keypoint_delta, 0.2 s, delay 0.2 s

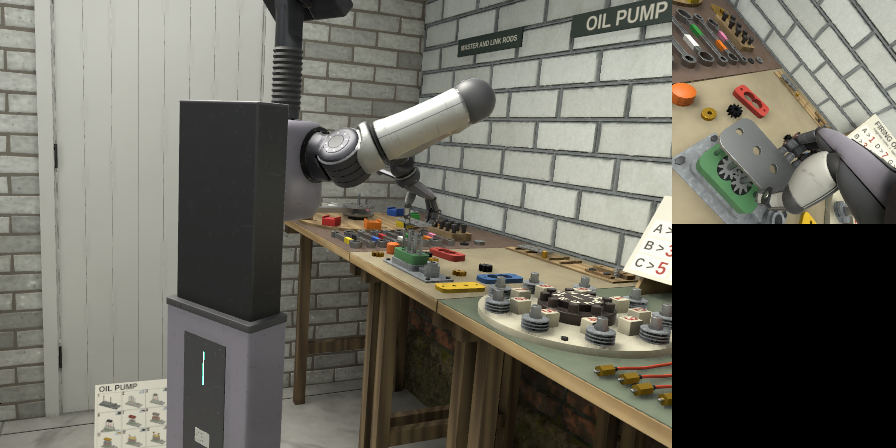R 228 222 1493, -2 100 5, 92 0 39, 46, tips 12 9 105, 18 68 106, 3 68 105, -11 68 102. Base. Camera 1203, 1 16 99, 100 -6 0

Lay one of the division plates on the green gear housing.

R499528500515499506487499494t502533492i499482497m500490498r500495500 B500500500
